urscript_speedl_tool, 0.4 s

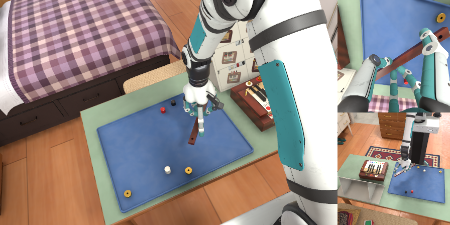R 17 709 575, 0 100 0, -94 0 34, 18, tips 0 -19 146, 89 -29 145, 9 13 147, -9 13 146, -89 -29 145. Base. Camera 826, -10 77 63, 99 13 0

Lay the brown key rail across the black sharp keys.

speedl(in_tool([-0.197, -0.175, -0.027, -0.01, 0.00, 0.64]), a=5)
rq_move(250)
set_thumb([0.000, 0.000, 0.000])
set_index([0.000, 0.000, 0.000])
set_middle([0.003, 0.000, 0.001])
set_ring([-0.003, -0.001, 0.000])
set_little([0.000, 0.000, 0.000])
set_base([0.000, 0.000, 0.000])
